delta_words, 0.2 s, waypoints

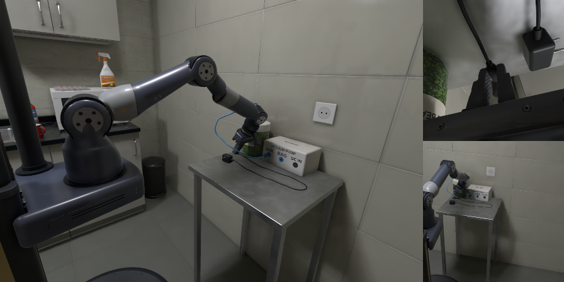R 134 362 946, -32 89 33, -72 -1 -69, 12. Base. Camera 402, 1 31 95, 100 -3 0

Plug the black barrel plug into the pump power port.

R right 17 up 41 near 21 cw 1 close 12 B501500500
